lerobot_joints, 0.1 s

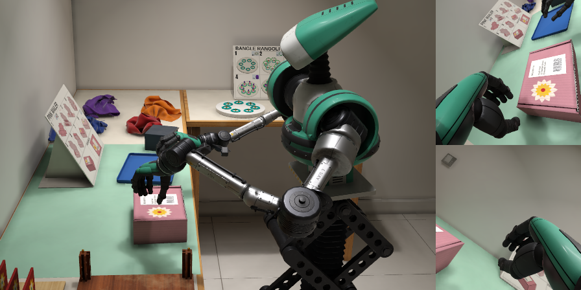R joints -29 58 1 128 -77 -22 125, 470 -257 939, 80 19 -57, 56 12 82, 20, tips 15 29 125, 21 65 126, 4 64 125, -13 64 121, -27 66 109. L joints 53 47 -42 104 79 -63 -18, 528 112 973, 9 -15 -98, -53 83 -18, 35, tips 15 -21 124, 21 -71 125, 4 -72 125, -12 -72 122, -27 -74 109. Torso joints 268. Base. Camera 627 1631 1688, -17 -92 -35, -99 17 3
{"right_j1.pos": -28.9, "right_j2.pos": 58.4, "right_j3.pos": 0.7, "right_j4.pos": 127.5, "right_j5.pos": -76.9, "right_j6.pos": -22.1, "right_j7.pos": 124.6, "right_grip.pos": 21, "right_thumb_x.pos": 14.9, "right_thumb_y.pos": 29.1, "right_thumb_z.pos": 124.5, "right_index_x.pos": 20.8, "right_index_y.pos": 64.7, "right_index_z.pos": 125.8, "right_middle_x.pos": 3.8, "right_middle_y.pos": 64.3, "right_middle_z.pos": 125.4, "right_ring_x.pos": -12.6, "right_ring_y.pos": 64.3, "right_ring_z.pos": 121.3, "right_little_x.pos": -27.4, "right_little_y.pos": 66.4, "right_little_z.pos": 109.4, "left_j1.pos": 52.5, "left_j2.pos": 46.8, "left_j3.pos": -42.1, "left_j4.pos": 103.6, "left_j5.pos": 78.7, "left_j6.pos": -63.0, "left_j7.pos": -18.1, "left_grip.pos": 37, "left_thumb_x.pos": 14.6, "left_thumb_y.pos": -21.4, "left_thumb_z.pos": 124.3, "left_index_x.pos": 21.1, "left_index_y.pos": -71.4, "left_index_z.pos": 125.3, "left_middle_x.pos": 4.1, "left_middle_y.pos": -72.2, "left_middle_z.pos": 125.4, "left_ring_x.pos": -12.4, "left_ring_y.pos": -72.2, "left_ring_z.pos": 121.7, "left_little_x.pos": -27.3, "left_little_y.pos": -74.2, "left_little_z.pos": 109.2, "t1.pos": 267.9, "forward.pos": 0.0, "left.pos": 0.0, "turn_left.pos": 0.0}

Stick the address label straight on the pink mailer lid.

{"done": true}
